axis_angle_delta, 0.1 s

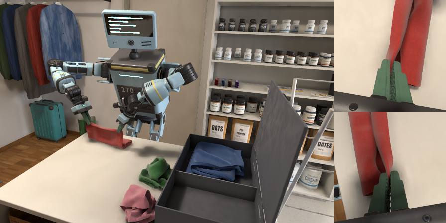R 431 -146 927, 7 51 -86, 100 -9 3, 4. L 453 75 924, -2 -49 -87, -100 9 -2, 4. Base. Camera 1453 667 1467, -90 -28 -35, -31 95 4

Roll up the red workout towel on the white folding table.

right position: -2.6 0.4 0.0; rotation: 0.30 -0.94 0.14 3.4; gripper: 0.3
left position: -2.5 0.3 0.0; rotation: -0.30 -0.95 0.08 3.3; gripper: 0.3
base: 0.0 0.0 0.0
